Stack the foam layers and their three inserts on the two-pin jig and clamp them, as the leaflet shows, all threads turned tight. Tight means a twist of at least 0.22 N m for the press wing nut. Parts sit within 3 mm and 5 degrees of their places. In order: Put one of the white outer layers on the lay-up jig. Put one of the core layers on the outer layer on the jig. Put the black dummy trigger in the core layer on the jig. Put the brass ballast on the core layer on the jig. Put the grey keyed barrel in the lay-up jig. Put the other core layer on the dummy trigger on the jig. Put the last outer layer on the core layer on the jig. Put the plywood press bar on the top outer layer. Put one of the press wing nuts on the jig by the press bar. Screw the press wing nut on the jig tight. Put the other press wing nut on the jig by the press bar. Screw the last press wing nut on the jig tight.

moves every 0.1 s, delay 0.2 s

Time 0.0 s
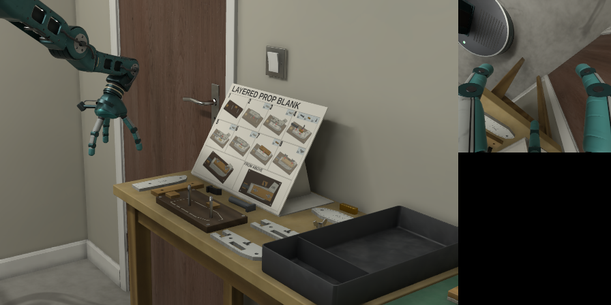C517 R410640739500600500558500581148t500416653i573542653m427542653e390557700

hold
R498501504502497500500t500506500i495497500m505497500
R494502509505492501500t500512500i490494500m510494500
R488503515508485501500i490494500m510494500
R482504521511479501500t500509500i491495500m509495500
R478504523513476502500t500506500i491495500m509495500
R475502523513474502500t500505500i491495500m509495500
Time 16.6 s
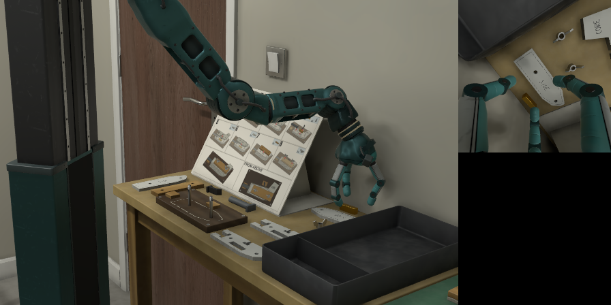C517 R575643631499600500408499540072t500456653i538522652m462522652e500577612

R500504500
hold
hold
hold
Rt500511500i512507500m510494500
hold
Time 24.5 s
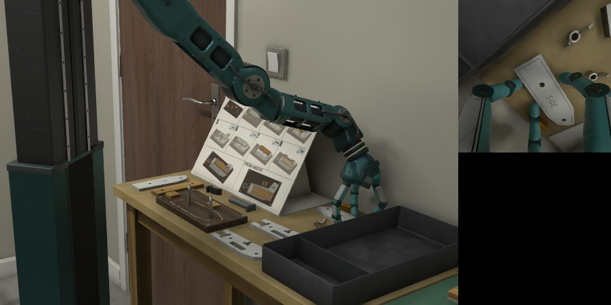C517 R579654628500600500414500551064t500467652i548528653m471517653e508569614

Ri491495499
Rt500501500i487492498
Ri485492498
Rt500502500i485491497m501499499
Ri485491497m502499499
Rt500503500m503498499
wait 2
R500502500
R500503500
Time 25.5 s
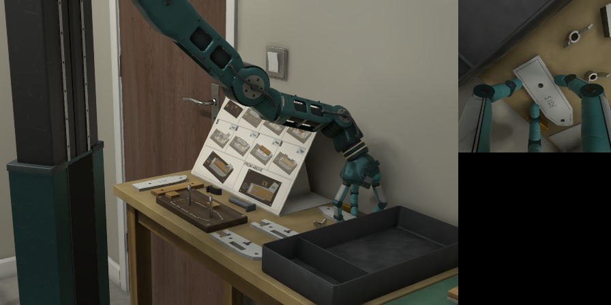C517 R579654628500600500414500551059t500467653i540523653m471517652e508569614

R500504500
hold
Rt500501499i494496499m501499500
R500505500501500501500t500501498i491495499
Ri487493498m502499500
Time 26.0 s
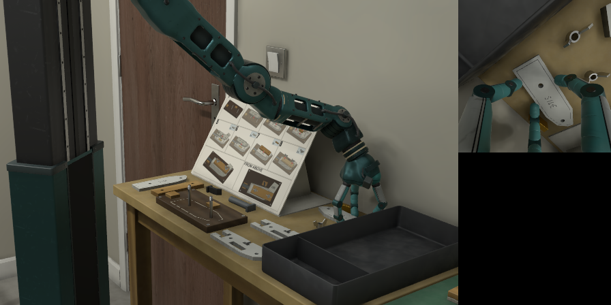C517 R579654628500600500414500551059t500467653i540523653m471517652e509568614

Ri486492498
Rt500502500m502499501
R500503500500500499500i485491497m503498501
R499501500
R499500499t500501501i495497500m500500499
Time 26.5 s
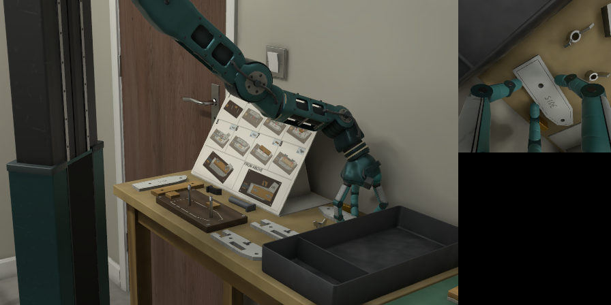C517 R579654629499600500414499551059t500466652i541523653m471517653e510567615

R500498499499500500500i492495500
R500495500t500502501i488493499m500500498
R500493500t500503500i486492498
R499494500i485491497m502499499
R500495500t500504498m503498500
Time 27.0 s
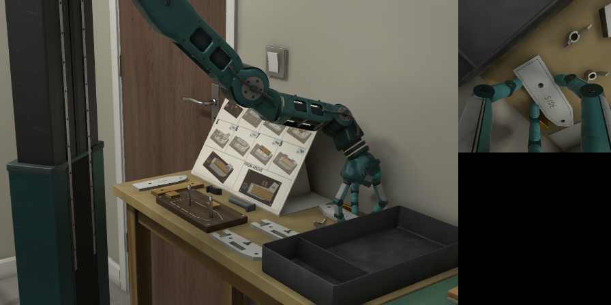C517 R579653629500600500414500551060t500466653i540523653m470517652e507570614

hold
hold
hold
hold
R500488500
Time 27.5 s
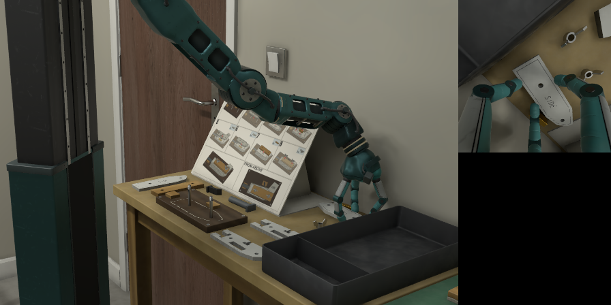C517 R579651628500600500414500551059t500467653i540523653m471517652e506571613

R499475498500502500500
R496463492500509501500
R492456486500517501500
R484463481499527502500
R475478479499536503500
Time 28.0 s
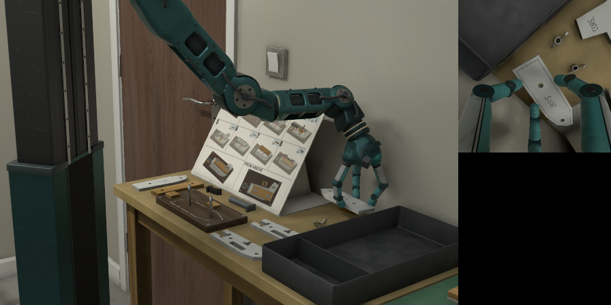C517 R578639626500600500419500559059t500467653i540523653m471517652e503574612

R471489483500539503500
R467496488500539502500
R464500493503534496500
R461501496507529488500
R459501498512525481500
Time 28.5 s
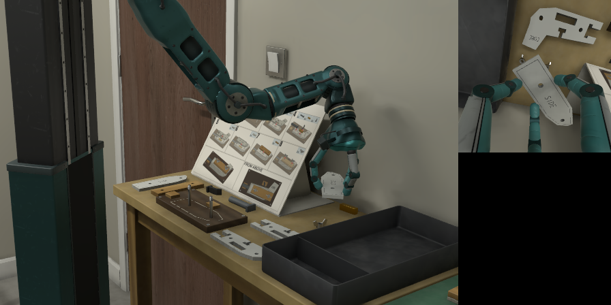C517 R563630618499600502472498596059t500467652i540523653m471517652e499578609

R459501500516523477500
R462501501520524480500
R467501503523525485500
R471502504525527490500
R475502504526528494500
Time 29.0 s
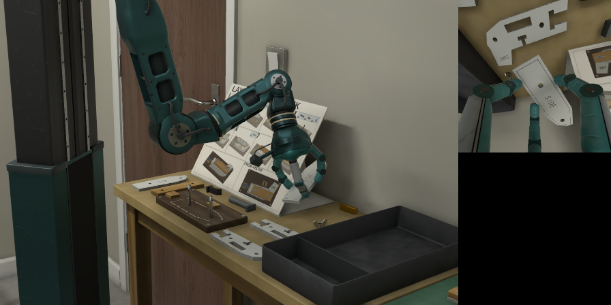C517 R543630619539590522514471595059t500467653i540523653m471517652e469593598

R477501504526528499500
R478501504525529503500
R480500504524529507500
R482500504524528510500
R482500504523528513500
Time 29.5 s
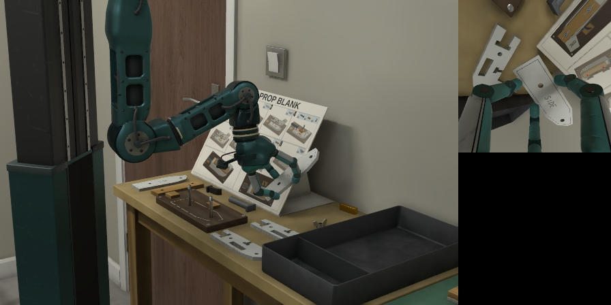C517 R530630622559574533554434552059t500467653i540523653m471517652e448594588

R481500505522528515500
R481500505521528517500
R480500505520528519500
R477499507517528521500
R475499508514527522500
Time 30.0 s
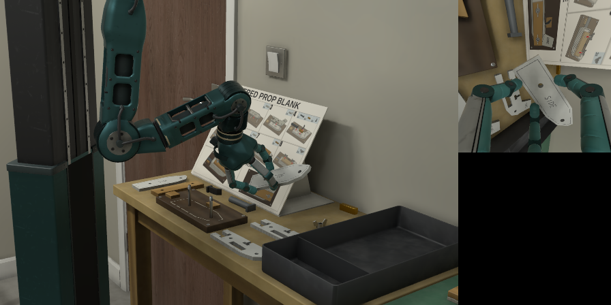C517 R519630624557576531582445486059t500467653i540523653m471517652e440594587

R470499510509526524500
R464500513503522525500
R453500517498510521500
R444500520495497515500
R442500520492491511500
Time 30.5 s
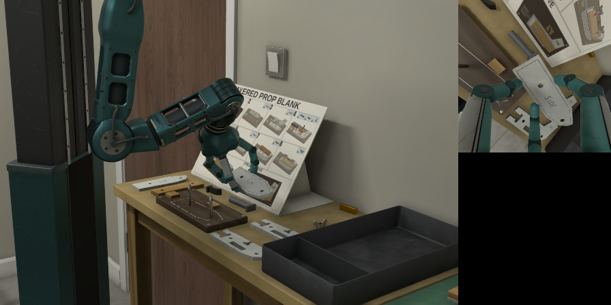C517 R501630630534591523579486441059t500467652i540523653m471517652e437593585

R446502520490489509500
R459507516491490507500
R472511512493493505500
R486511506
R496508502499499501500
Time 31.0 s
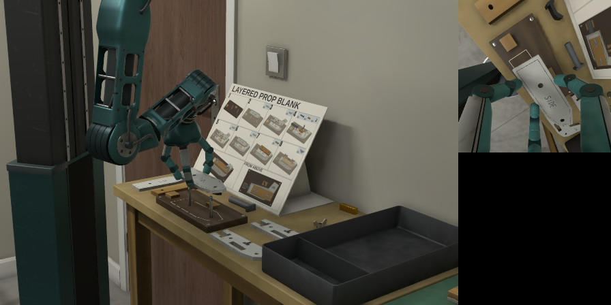C517 R474632640514598511589492455059t500467652i540523653m471517652e440593577

R500504500
hold
hold
hold
hold
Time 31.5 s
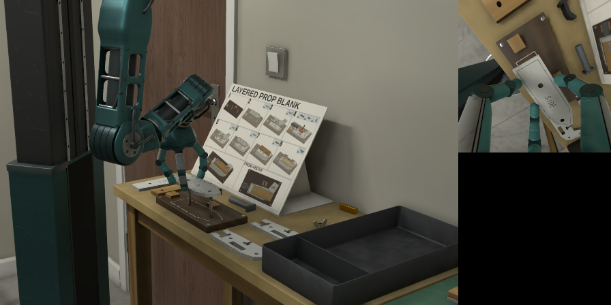C517 R471635641513599509590492457059t500467652i540523653m471517652e442593577

R500500500
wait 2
R500502499
R500503499501500500500
R500503500
R501502500
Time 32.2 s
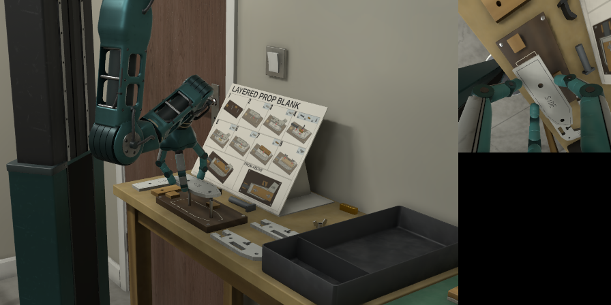C517 R472635640513599509590493457059t500467652i540523653m471517652e442593577

R501502500
R501501501
R502500501499500501500
R502500501498500503500
R501501501498500503500
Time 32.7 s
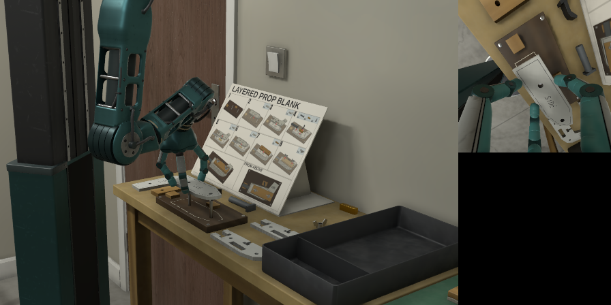C517 R472636641512599510590493457059t500467652i540523653m471517652e441593576

R500501501498500502500
hold
hold
hold
R500501499499500501500
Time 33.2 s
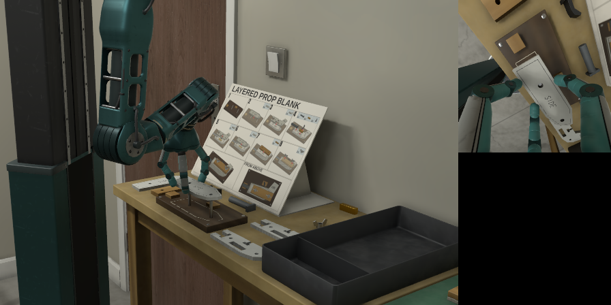C517 R472637641509599507590495457059t500467652i540523653m471517652e443593579

R500502499498500503500
R500503500498500503500
R500503500
R499503499
R499503499500500501500
R500503500499500502500
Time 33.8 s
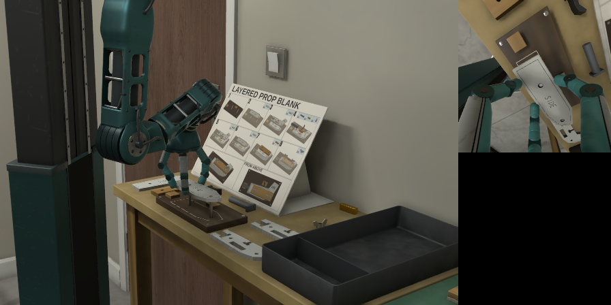C517 R472638641505600504590497457059t500467652i540523653m471517652e444594581

R501504500498500503500
R501507500498500502500
R501512500498500501500
R500517500499500501500
R500519500
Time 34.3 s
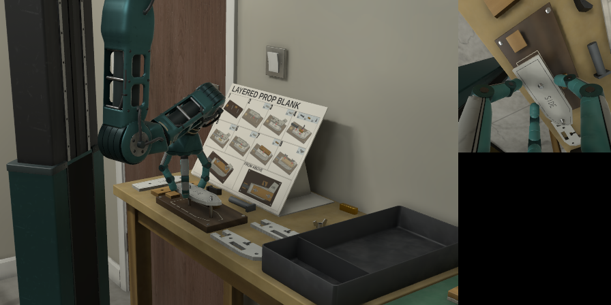C517 R472640641502600502591499457059t500467652i540523653m471517652e445594582

R501516500500500501500
R501510500
R500505500
hold
R500500500
